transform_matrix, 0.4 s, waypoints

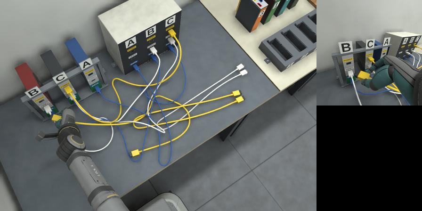R 562 69 182, 49 41 -77, 64 -76 0, 6, tips 12 27 104, 13 54 105, 5 38 53. Base. Camera 90 -28 1127, 32 -21 -92, -55 -84 0
matrix: 0.587 0.645 0.490 0.562 0.494 -0.764 0.415 0.069 0.642 -0.001 -0.767 0.182; gripper: 0.006; thumb: 0.012 0.027 0.104; index: 0.013 0.054 0.105; middle: 0.005 0.038 0.053
base: 0.000 0.000 0.000

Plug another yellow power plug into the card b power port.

matrix: 0.737 0.311 0.601 0.590 0.238 -0.950 0.200 0.084 0.633 -0.004 -0.774 0.180; gripper: 0.000; thumb: 0.016 0.053 0.092; index: 0.018 0.026 0.092
